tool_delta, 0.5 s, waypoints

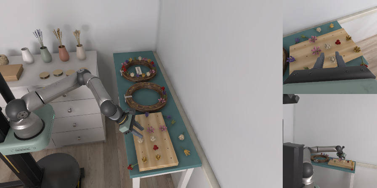R 16 816 609, 70 70 -9, -13 0 -99, 37. Base. Camera 928, 2 67 74, 100 -2 0

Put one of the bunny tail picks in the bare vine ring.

R488510507499500500500 B500500500
